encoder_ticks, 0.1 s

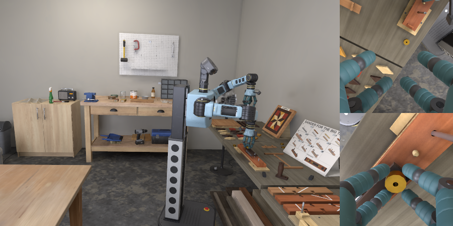R joints 89 1 -105 85 -90 75 -155, 405 78 78, 0 0 -100, 52 86 0, 13, tips 19 -15 131, 19 15 131, -19 14 131, -19 -14 131. L joints 121 63 -92 113 114 -107 100, 394 251 347, 0 -1 -100, -69 -73 0, 48, tips 19 32 131, 19 -32 131, -19 -13 131, -19 13 131. Torso joints 681. Base. Camera 215 -1669 660, -23 95 -21, 97 24 4
3059,2059,857,3015,1023,2903,288,13,19,-15,131,19,15,131,-19,14,131,-19,-14,131,3429,2762,997,3334,3344,830,3191,48,19,32,131,19,-32,131,-19,-13,131,-19,13,131,681,0,0,2048

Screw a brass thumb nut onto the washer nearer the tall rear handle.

3062,2057,855,3014,1028,2902,327,7,19,-10,131,19,9,131,-19,8,131,-19,-9,131,3429,2762,997,3334,3344,830,3191,48,19,32,131,19,-32,131,-19,-13,131,-19,13,130,681,0,0,2048
